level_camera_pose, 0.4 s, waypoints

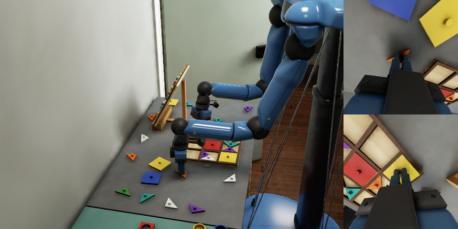R 89 1020 1671, -16 98 -12, -69 -3 73, 10. L -2 1037 1374, 0 100 0, 3 0 100, 11. Base. Camera 1858, -2 48 88, 100 4 0
R522755668484598488431497573010 L500759593500600500503500600011 B500500500

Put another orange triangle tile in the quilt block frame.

R522757668486598486431501573000 L500760593500600499502501600000
